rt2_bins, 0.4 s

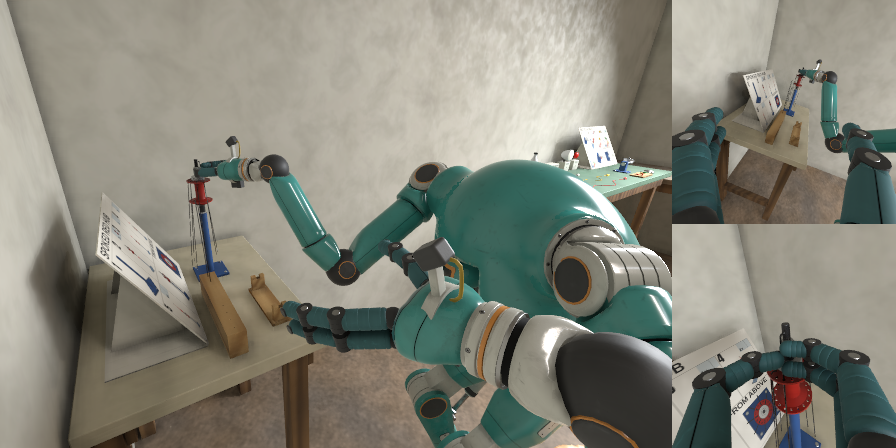R 702 -392 322, 82 -57 -11, -57 -82 -4, 0, tips 0 -9 129, 12 4 130, -12 5 130. L 450 239 329, 51 -85 -11, -82 -52 21, 126, tips 0 75 145, 12 -74 147, -12 -74 147. Base. Camera 534 548 525, -20 -91 -37, -98 21 2

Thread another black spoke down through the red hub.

0 128 128 128 128 128 128 255 128 127 128 128 129 129 128 128 128 128 128 128 128 128 128 0 128 128 128 128 128 128 128 128 128 128 128 128
